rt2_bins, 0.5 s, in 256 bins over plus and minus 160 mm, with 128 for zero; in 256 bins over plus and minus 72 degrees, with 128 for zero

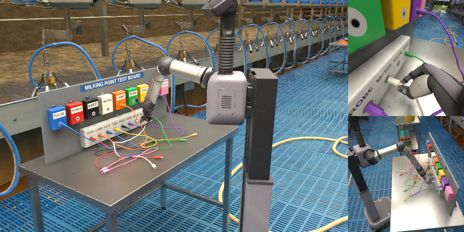R 517 -495 874, 63 -18 -76, -49 -85 -21, 0, tips 12 31 104, 14 43 105, 5 37 53, -8 36 48. Base. Camera 120 1473 1530, 10 -95 -30, -100 -10 0

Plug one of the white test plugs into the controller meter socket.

0 137 128 129 128 128 128 255 128 128 128 128 128 128 128 128 128 128 128 128 127 128 128
